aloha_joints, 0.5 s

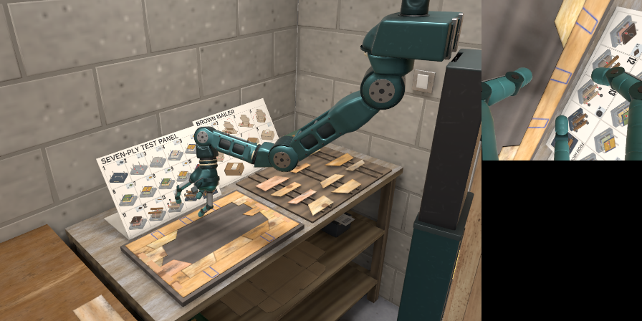R joints -12 42 61 20 -112 29, 623 161 121, 43 12 -89, 88 -29 38, 80, tips 0 -48 152, 42 24 152, -42 24 152. Torso joints 725. Base. Camera -193 1074 867, 50 -75 -44, -84 -55 -3
[-0.218, 0.734, 1.065, 0.357, -1.953, 0.513, 0.54, 0.000, -0.048, 0.152, 0.042, 0.024, 0.152, -0.042, 0.024, 0.152, 0.725, 0.000, 0.000, 0.000]

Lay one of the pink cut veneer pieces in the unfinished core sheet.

[-0.086, 0.757, 1.041, -0.069, -1.959, -0.116, 0.54, 0.000, -0.048, 0.152, 0.042, 0.024, 0.152, -0.042, 0.024, 0.152, 0.725, 0.000, 0.000, 0.000]
